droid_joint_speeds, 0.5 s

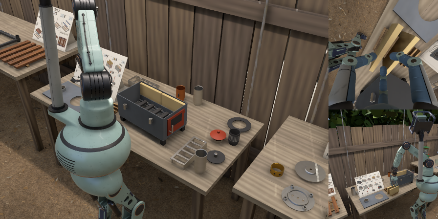R joints -55 43 116 -15 18 66, 236 359 821, 0 -1 -100, 100 5 0, 36, tips 0 -26 146, 22 13 147, -22 13 147. Torso joints 310. Base. Camera -800 -964 1902, 65 49 -58, 61 -79 0

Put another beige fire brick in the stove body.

[0.00, 0.05, -0.02, -0.02, -0.03, 0.03, 0.75, 0.000, 0.000, 0.000, 0.000, 0.000, 0.000, 0.000, 0.000, 0.000, 0.000, 0.000, 0.000, 0.000]
